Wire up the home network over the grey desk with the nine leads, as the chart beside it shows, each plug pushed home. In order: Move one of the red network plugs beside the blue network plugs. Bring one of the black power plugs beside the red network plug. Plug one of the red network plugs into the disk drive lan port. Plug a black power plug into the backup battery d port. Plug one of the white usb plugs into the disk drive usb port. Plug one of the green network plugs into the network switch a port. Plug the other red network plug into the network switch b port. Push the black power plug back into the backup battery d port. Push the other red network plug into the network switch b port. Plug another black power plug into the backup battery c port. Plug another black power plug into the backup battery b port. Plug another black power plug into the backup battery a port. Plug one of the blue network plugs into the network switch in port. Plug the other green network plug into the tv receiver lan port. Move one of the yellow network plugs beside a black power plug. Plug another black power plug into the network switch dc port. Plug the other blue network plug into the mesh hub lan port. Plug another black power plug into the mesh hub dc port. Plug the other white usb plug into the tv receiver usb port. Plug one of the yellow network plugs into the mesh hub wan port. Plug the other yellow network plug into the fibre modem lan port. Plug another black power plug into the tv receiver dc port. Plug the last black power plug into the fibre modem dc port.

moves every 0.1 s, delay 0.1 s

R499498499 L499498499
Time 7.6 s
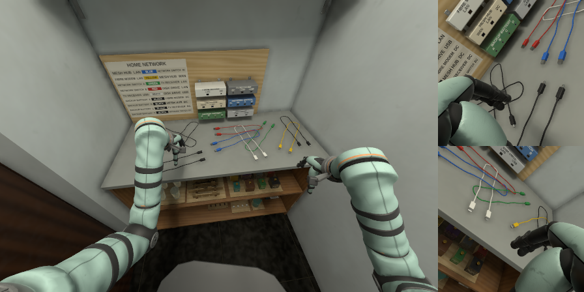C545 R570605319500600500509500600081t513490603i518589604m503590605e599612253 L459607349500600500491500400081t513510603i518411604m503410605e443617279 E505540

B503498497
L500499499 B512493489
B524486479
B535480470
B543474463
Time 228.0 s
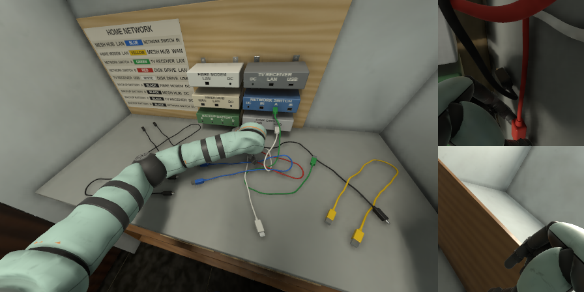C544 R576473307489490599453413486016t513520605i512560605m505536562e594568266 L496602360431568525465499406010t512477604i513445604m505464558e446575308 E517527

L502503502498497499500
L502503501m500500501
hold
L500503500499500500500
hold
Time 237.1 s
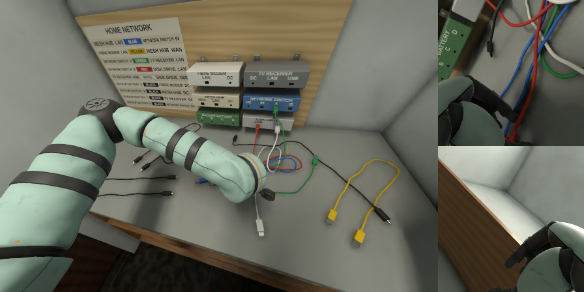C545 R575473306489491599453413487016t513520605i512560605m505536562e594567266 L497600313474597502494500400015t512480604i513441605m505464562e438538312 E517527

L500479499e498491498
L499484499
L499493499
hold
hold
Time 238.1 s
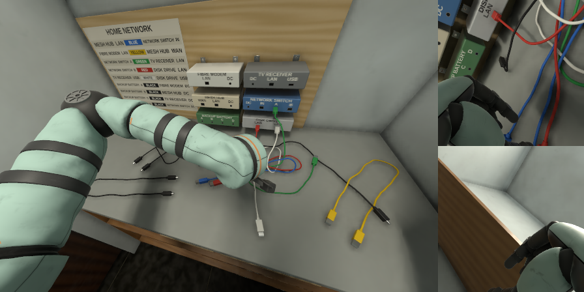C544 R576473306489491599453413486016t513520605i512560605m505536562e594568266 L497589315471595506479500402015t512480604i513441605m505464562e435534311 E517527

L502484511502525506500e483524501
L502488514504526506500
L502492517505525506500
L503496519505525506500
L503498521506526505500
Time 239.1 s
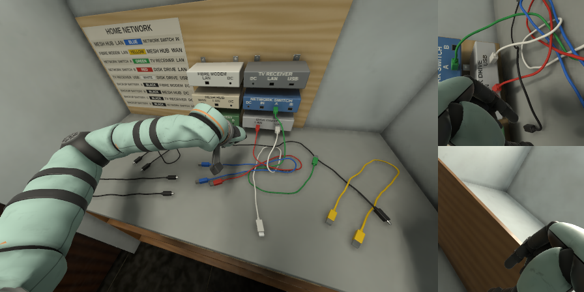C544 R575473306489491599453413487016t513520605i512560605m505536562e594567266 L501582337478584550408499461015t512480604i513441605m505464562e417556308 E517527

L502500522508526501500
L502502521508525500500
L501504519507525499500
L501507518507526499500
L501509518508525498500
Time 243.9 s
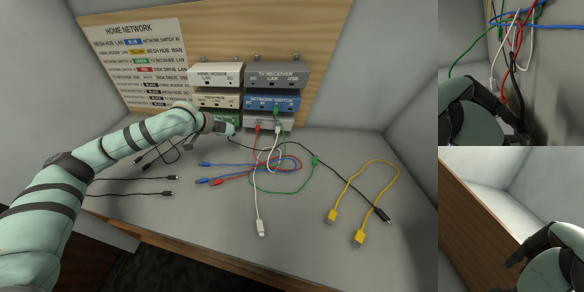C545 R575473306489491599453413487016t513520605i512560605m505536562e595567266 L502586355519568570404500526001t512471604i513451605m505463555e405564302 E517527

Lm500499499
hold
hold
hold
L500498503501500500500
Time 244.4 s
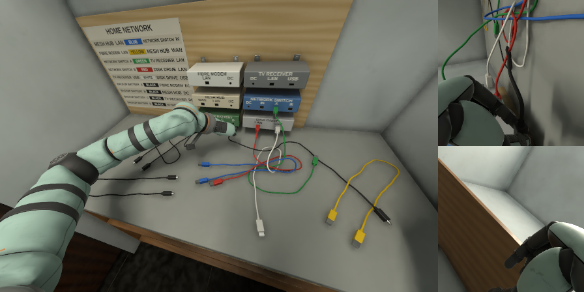C544 R575473306489491599453413487016t513520605i512560605m505536562e595567266 L502588357519568570404500526002t513471604i513451605m505463553e407565302 E517527

L501498507502501500500
L502498508501502500500
L503498508501502500500
L502498507
L501498505
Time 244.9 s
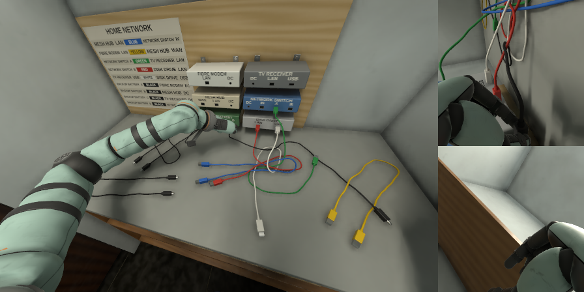C544 R575473306489491599453413487016t513520605i512560605m505536562e595567266 L503588361521567571404500528002t513471604i513451605m505462553e409565303 E517527

L501498503
L501498502
L501498502
L501498501
L501498501
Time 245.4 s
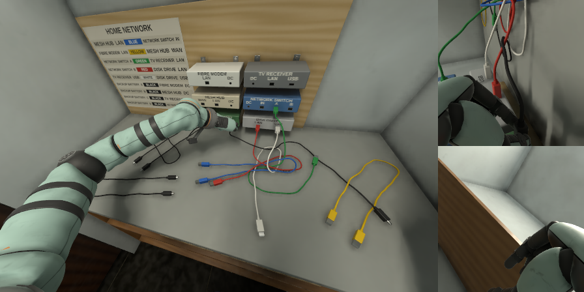C544 R575473306489491599453413487016t513520605i512560605m505536562e595567266 L504587363521567571404500529002t513471604i513451605m505462553e410565304 E517527

L500498502
hold
hold
L500499502t502487496i502513495
L500499503t503481493i504519492
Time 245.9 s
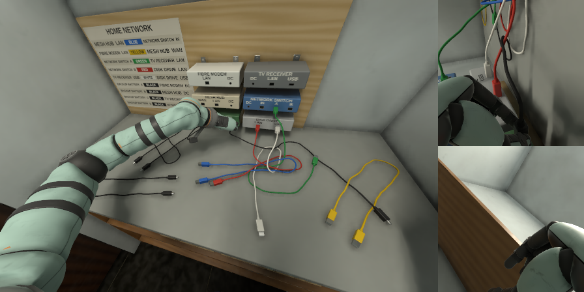C544 R575473306489491599453413486016t513520605i512560605m505536562e595568266 L504587364521567571404500529002t513471604i513452605m505462553e411565304 E517527

L500499503t503480492i504520491
L501499504t502480492
L500499505
L500499505
hold
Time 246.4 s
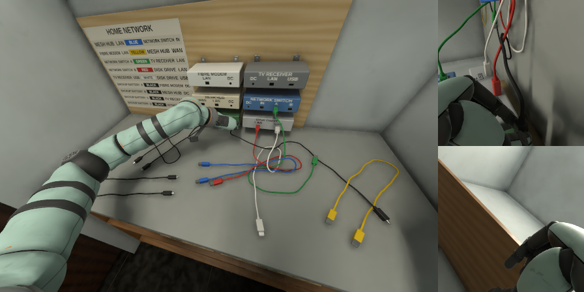C544 R576473306489490599453413486016t513520605i512560605m505536562e595568266 L504588365521567571404500529001t515470604i513452605m505462553e412566305 E517527

hold
L500499504t500480491i504522489
L500499506t500479491i504523489
L500499506i504523489
L500499506
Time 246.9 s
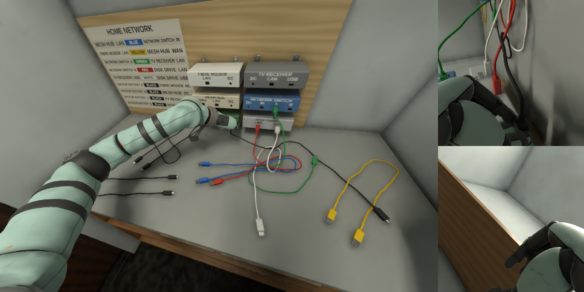C544 R576473307489490599453413486016t513520605i512560605m505536562e595568266 L505587366521567571404500529000t515470604i514452605m505462553e412566305 E517527

L500500507
L500500508
L500500505
hold
hold
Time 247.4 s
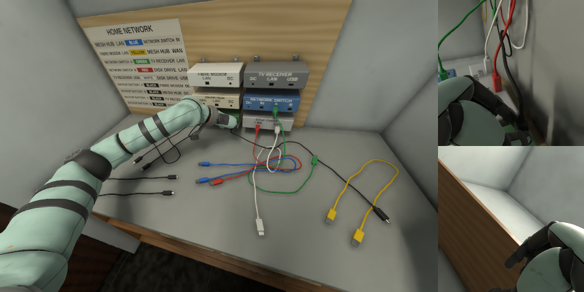C544 R576473307489490599453413486016t513520605i512560605m505536562e594568267 L505587367521567571404500529000t515470604i515452605m505462553e413566306 E517527

L499500505
L499500504
L499500502
L499499500
L499499497
L498498496
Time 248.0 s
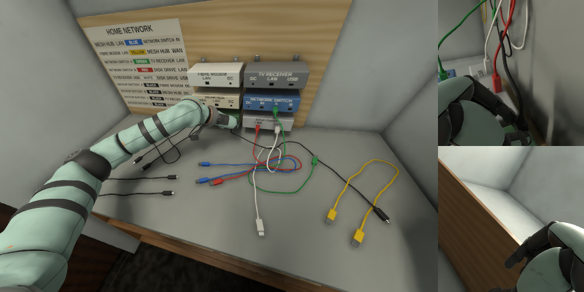C544 R576473307489491599453413487016t513520605i512560605m505536562e594568266 L505587367521567571404500529000t515470604i514451605m505462553e413565305 E517527

L499498496
Li504524488
hold
hold
Lt502484494i503519492
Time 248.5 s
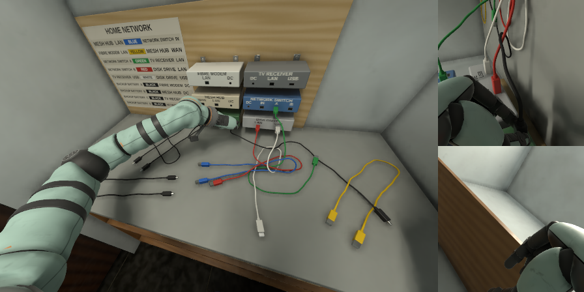C545 R575473306489491599453413487016t513520605i512560605m505536562e594567265 L504587365521567571404500528000t513470604i513451605m505462553e412565304 E517527

Lt501494498i501507498
Lt500501500i499500500
Lt500501500i498499500
Lt500502500i499498500
Li500498499
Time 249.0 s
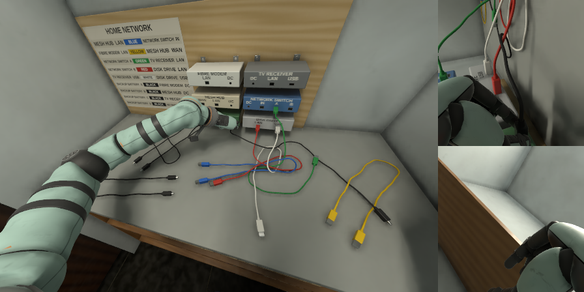C545 R575473306489491599453413487016t513520605i512560605m505536562e595567266 L504587365521567571404500529004t512472604i514450606m505462553e412565304 E517527

Lt501505500i500494499m500500501
Lt501508500i500492499m500501504
Li499493500m500501503
Lm500501506
L499497498m500500505
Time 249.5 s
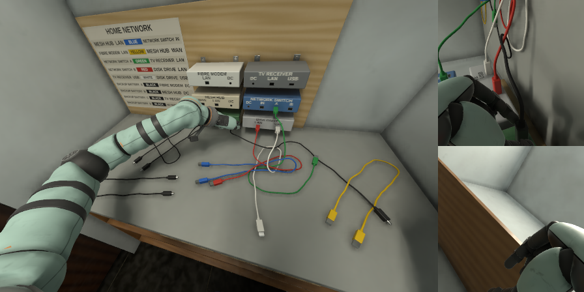C544 R575473306489491599453413487016t513520605i512560605m505536562e595567266 L504587365521567571404500529014t513479604i513442605m505463556e412565305 E517527

L498491495m500500505
L497485491m500500502
L496480482m500500501
L494477476
L494480478
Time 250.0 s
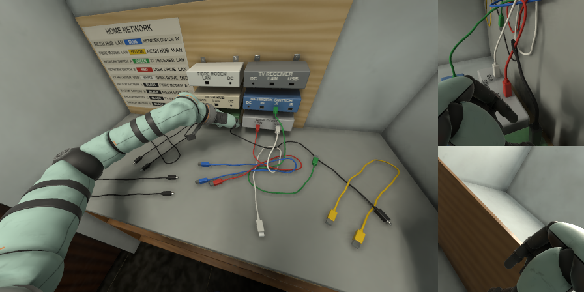C545 R575473306489491599453413486016t513520605i512560605m505536562e594567266 L503582361521567572404500528016t513481604i513441605m506464562e409562304 E517527

L496486484500500500500
L498492491
hold
hold
hold
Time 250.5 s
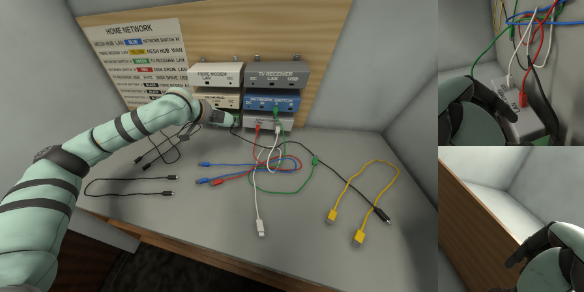C544 R575473306489491599453413487016t513520605i512560605m505536562e595568266 L501576354521566572404500528016t513481604i513441605m506464562e405558302 E517527

L500489498
L499478497
L499466495
L498459491
L495466480
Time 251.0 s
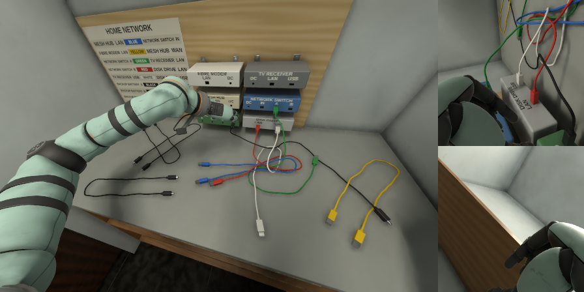C545 R575473306489491599453413487016t513520605i512560605m505536562e595567266 L501567353521566572404500528016t513481604i513441605m506464562e405554303 E517527

L492478471
L493488473
L495495481
L497499490
hold
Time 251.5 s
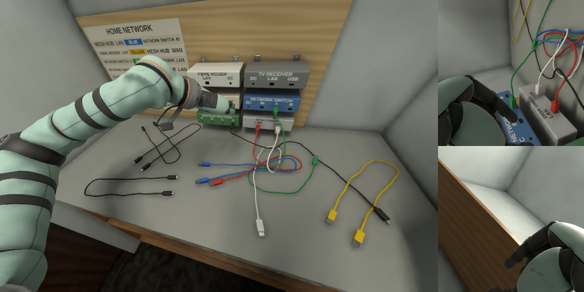C544 R575473306489490599453413486016t513520605i512560605m505536562e595568266 L498557342521566572404500528016t513481604i513441605m506464562e400546300 E517527

hold
hold
L500500496500495500500
L500502493500489500500
L500504490500483500500
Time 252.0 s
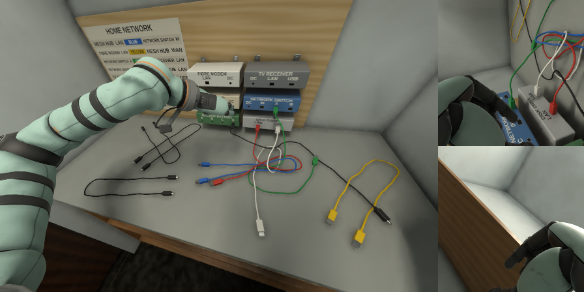C544 R575473306489491599453413487016t513520605i512560605m505536562e595567266 L497557341519567572403500525016t513481604i513441605m506464562e399546300 E517527

L500506488500478500500
L500507486500474500500
L499508485499473500500
L499509485499473500500
L499510484500472500500
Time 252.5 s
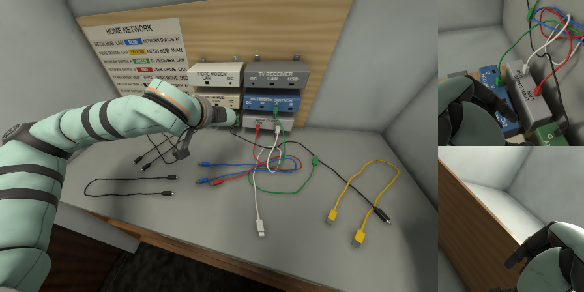C544 R575473306489491599453413487016t513520605i512560605m505536562e595568266 L496562335487567573401500483016t513481604i513440605m506464562e407543304 E517527

L499510483500472500500
L499510484499473501500
L498510484499473501500
L498510484500472500500
L498510484499472500500
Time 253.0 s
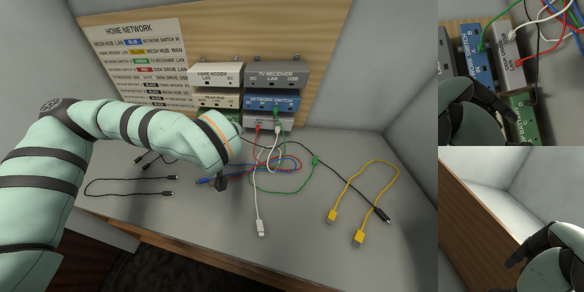C544 R575473306489491599453413487016t513520605i512560605m505536562e594567266 L494568326453568557423500436016t513481604i513440605m506464562e427534310 E517527

L498510485499472501500
L498510487499472501500
L497511489499472500500
L497513491499472499500e538477484
L498514494500473499500e535487487
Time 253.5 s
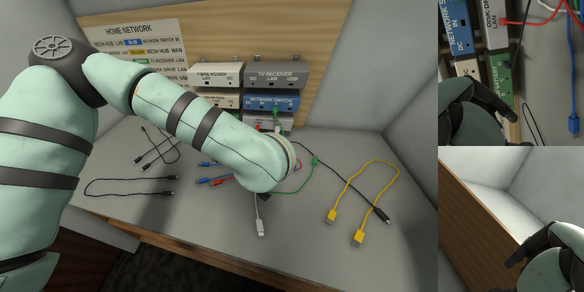C544 R575473306489490599453413486016t513520605i512560605m505536562e594568266 L492575318430567525466500406016t513481604i513440605m506464562e449513304 E517527

L499514496500473499500
L498515496500473499500e530499490
L497519496500476499500e527505493
L498521497500480499500e519512499
L499521498500489499500e513517504
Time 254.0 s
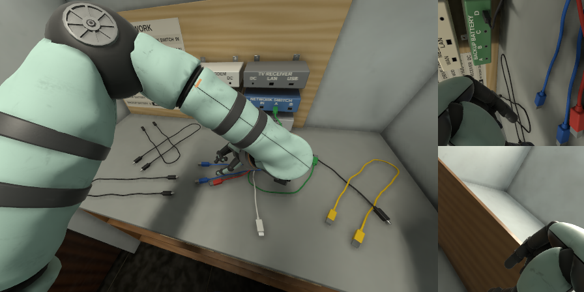C544 R576473306489491599453413487016t513520605i512560605m505536562e594568266 L491585315428568488518501402016t513481604i513440605m506464562e467509297 E517527

L499518499500497500500e507517506
L498509499
hold
hold
hold
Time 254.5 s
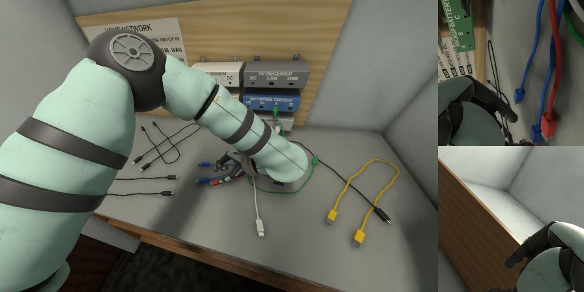C545 R575473306489491599453413487016t513520605i512560605m505536562e594567266 L491593314429568480528501404016t513481604i513440605m506464562e471514298 E517527

hold
L499499500
L499502498
L499506495
L499509493499500499500
L499509494
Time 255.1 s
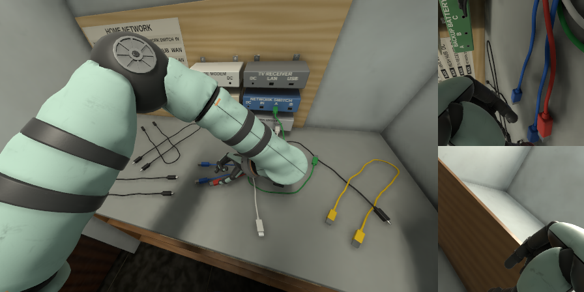C544 R575473306489491599453413487016t513520605i512560605m505536562e594567266 L491594313429568480527501404016t513481604i513440605m506464562e472515299 E517527

L499508495
L499507497
L499505499
L499503500
L498502500
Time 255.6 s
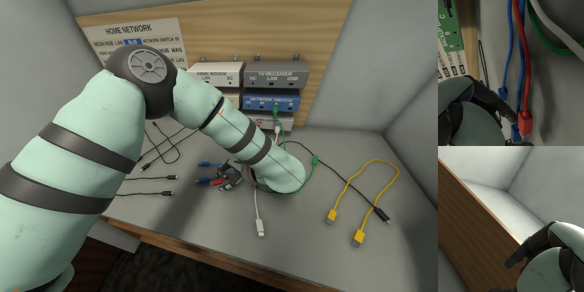C544 R575473306489491599453413487016t513520605i512560605m505536562e594567266 L491599312430568480527499404016t513481604i513440605m506464562e473518299 E517527

L498501500
L498501502
L498501502
L498501502
L498501503
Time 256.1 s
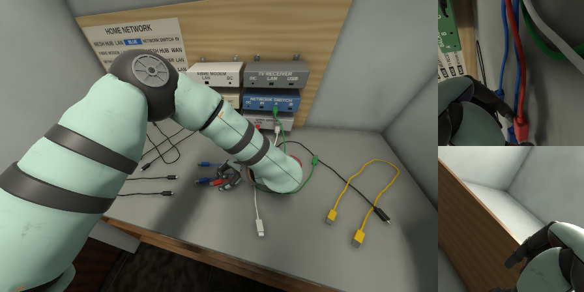C544 R575473306489491599453413487016t513520605i512560605m505536562e594567266 L491601313430568480527499404016t513481604i513440605m506464562e473519300 E517527

L498501503
L498500503
hold
hold
hold
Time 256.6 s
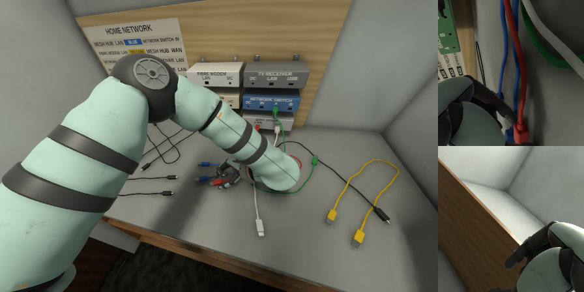C544 R575473306489490599453413486016t513520605i512560605m505536562e594567266 L490602314430568480527500404016t513481604i512441605m506464562e472520301 E517527

L498500499500501500500t500496500i500504500
hold
L498500499i500504500
Lt501497500i501505500
L498500499t501497500i501505500
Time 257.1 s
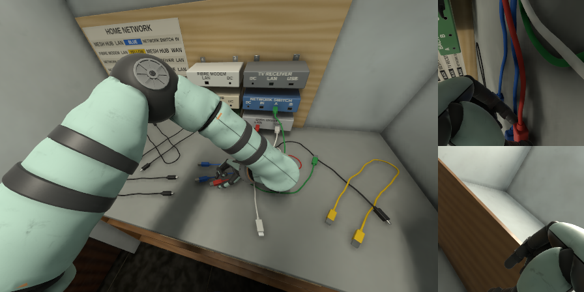C544 R575473306489491599453413487016t513520605i512560605m505536562e594567266 L490602314430568481526500404012t512478604i512443605m506464562e472520301 E517527

L498500499500500500500t501497501i501506500
Lt500497501i501507500
L498500499500500500500t500496500i501507499
Lt500494499i501509499
Lt500494499i501509499
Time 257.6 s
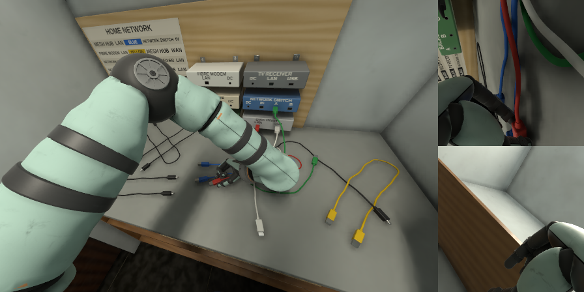C544 R575473306489491599453413486016t513520605i512560605m505536562e594567266 L490602315429568481526500404006t512474605i513447606m506464562e472520301 E517527

Lt501499500i501506499
Lt501494499i502509497
L498499498t501489497i502514495m500500498
L498492497t501487496i503516495m500500497e497499501
L499481497499501500500e493492500
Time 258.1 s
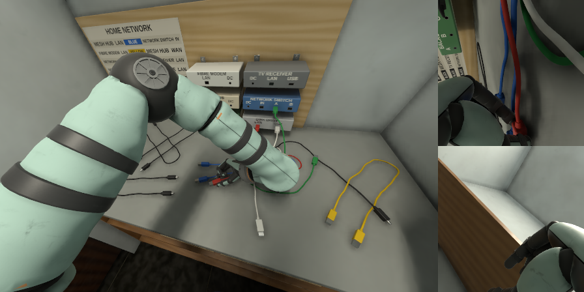C544 R575473306489491599453413487016t513520605i512560605m505536562e594567266 L490601314429568481526500404003t512473605i513450606m506464561e472520301 E517527

L502470499500506500500t501490497i502511496m500500497
L505464500500513499500t501493498i501508497
L507462501500519500500m500500497
L509462502500523500500
L510463503500525500500t501492498m500499499e476491503
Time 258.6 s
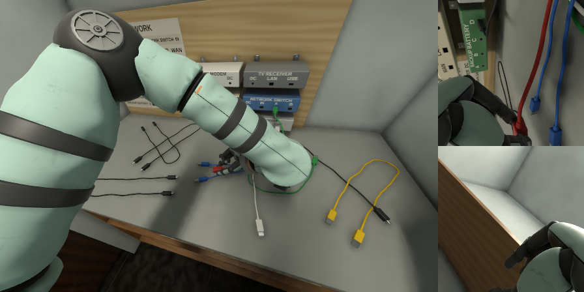C544 R575473306489490599453413486016t513520605i512560605m505536562e594567266 L493584315427568498503500400004t512473605i514451606m506464556e466510298 E517527

L509464503500526500500t501491497i501510497m500499499e472496506
L508464503500526500500t501489497i501511497e471500507
L509465502500526500500t501488497i502512496m500500498e469505509
L512469503500526500500i502513495m500500498e471513512
L515474505501526500500t501487496i502515495e477522514
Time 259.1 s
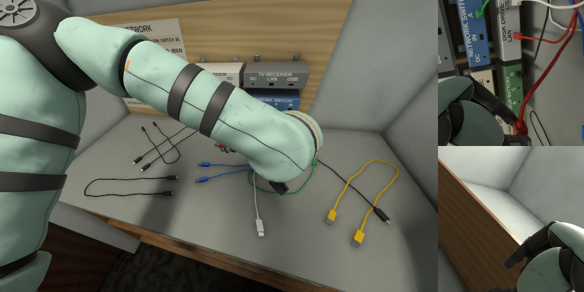C544 R575473306489490599453413486016t513520605i512560605m505536562e594568266 L500565318436569533454500411004t512473605i514451606m506463554e451506300 E517527

L520481506501526500500i502514495
L525488507500526500500
L529494508500526500500m500499499
L531498509500526500500
L532500509500527500500
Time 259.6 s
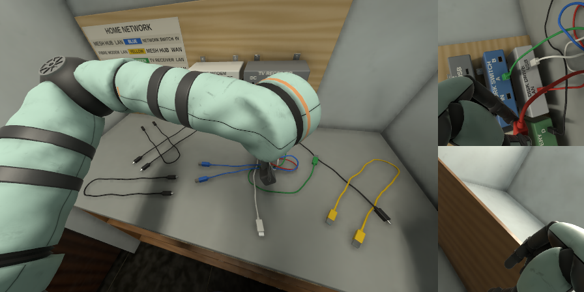C545 R575472306489491599453413487016t513520605i512560605m505536562e594567266 L514557323459569560417499444004t512473605i514451606m506462553e443520307 E517527

L532501509500527499500
L531502510500527499500
L531503511501527499500
L530504511501527499500
L529506512500527499500
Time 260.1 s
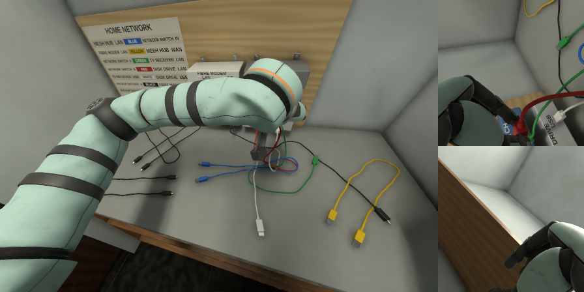C545 R575472306489491599453413487016t513520605i512560605m505536562e594567266 L533558330493568573400499492004t512472605i514451606m506462553e443538312 E517527

L527509515500524499500
L523513517500520499500
L516515517500513499500
L509515516
L505513513
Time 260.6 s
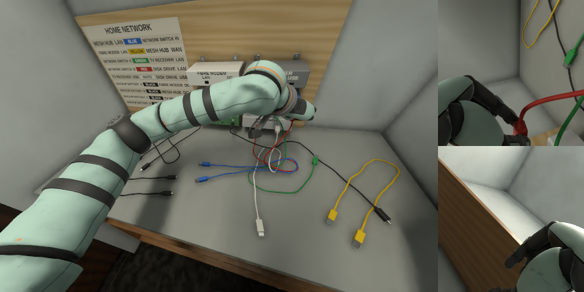C545 R575472306489491599453413487016t513520605i512560605m505536562e594567266 L546564339519568571403499526004t511472605i514451606m506462553e445549312 E517527

L503510511
L501505505t503490497i501510496
Lt503493498i500507497m500501501
L499499499i500507498m500501502
L499499499
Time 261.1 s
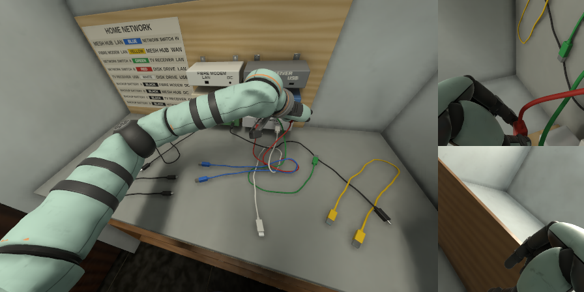C545 R575472306489491599453413487016t513520605i512560605m505536562e594567266 L547568343519568571404500526004t512473605i514451606m506462553e446552312 E517527

Lt501492498m500500502
hold
hold
hold
hold
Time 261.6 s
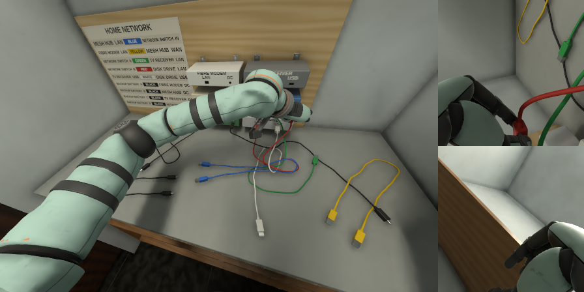C545 R575472306489491599453413487016t513520605i512560605m505536562e594567266 L547568343519568571404500526004t512473605i513450606m506462555e446552312 E517527

L500498503500500498500
L501498507501499496500
L502498509502499496500
L502498509502499497500
L501497507501499498500
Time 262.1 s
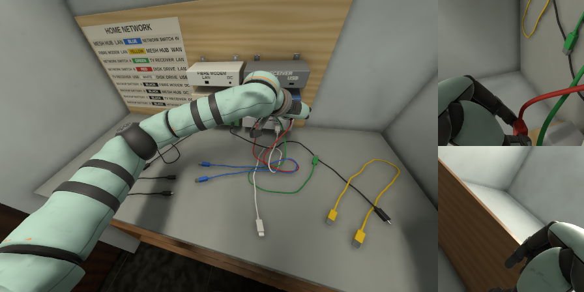C545 R575472306489491599453413487016t513520605i512560605m505536562e594567266 L549568346522566572403504525004t512473605i513450606m506462555e447554312 E517527

L501497505
L501498504
L500498502
L500498501
L500498502
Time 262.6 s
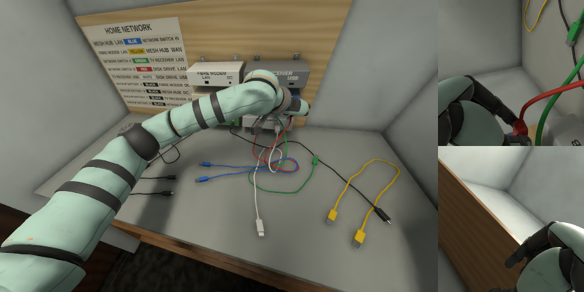C545 R575472306489491599453413487016t513520605i512560605m505536562e594567266 L549567349522566572403505525004t512473605i513450606m506462555e448554312 E517527

L500498502
L499499502t500492498i502509497
L499499502t499491498i502510497
Lt499490497i502511496m500500499
Lt499488497i501512496
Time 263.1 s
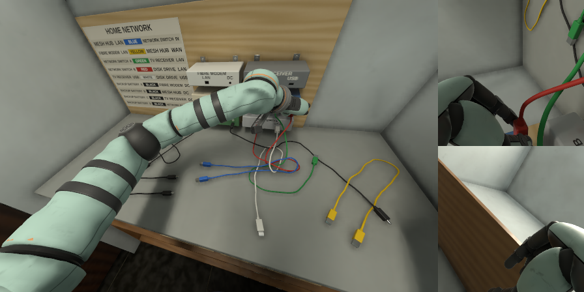C544 R575472306489490599453413486016t513520605i512560605m505536562e594567266 L550567350522566572403505525004t513473605i514451606m506462555e448554312 E517527

Lt500487496i501513495m500500498
Li502514495
hold
Lm500500499
Li501513495
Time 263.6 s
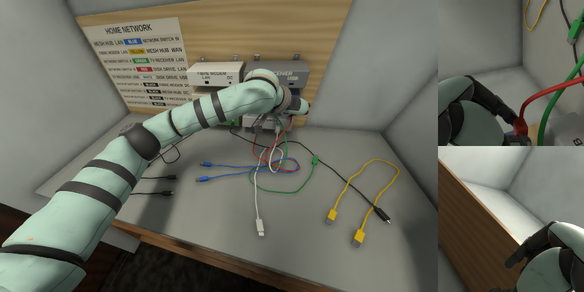C545 R575472306489490599453413486016t513520605i512560605m505536562e594567266 L550567350522566572403505525004t512473605i515451606m506462553e448554312 E517527

hold
hold
hold
L499499503
hold
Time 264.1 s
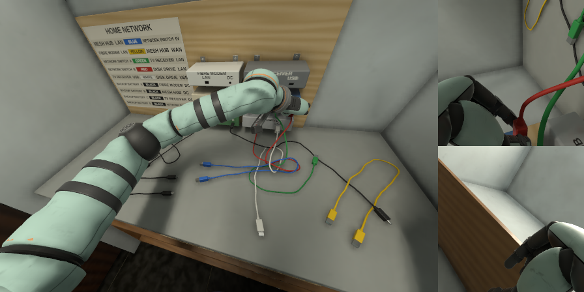C545 R575472306489490599453413486016t513520605i512560605m505536562e594567266 L550567350522566572403505525004t512473605i513451606m506462553e448554312 E517527

L498499498
L496499492
L496499489t501488496i502511496
L496498489t501491498i501508498
Lt502492498i501507498m500500501
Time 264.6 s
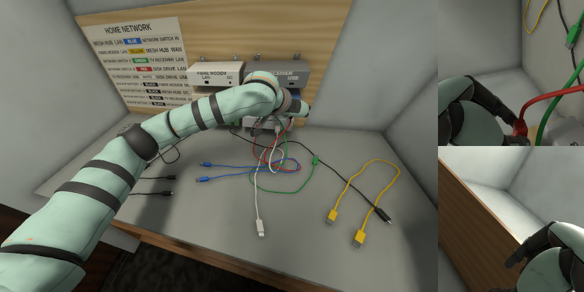C545 R575473306489491599453413487016t513520605i512560605m505536562e594567265 L549568347522566572403505525004t511473605i513451606m506462553e447554312 E517527

L499498497m500500502
hold
Lm500500502
hold
L499498500499499499500
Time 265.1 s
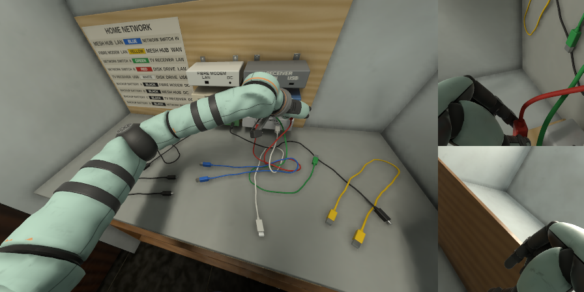C545 R575472306489491599453413487016t513520605i512560605m505536562e594567266 L549568346522566572403505525004t511473605i513451606m506463555e447554312 E517527

L500498501497499498500
L500498501497499498500
L500498501497498498500
L500498501497498498500
L500498501497498498500
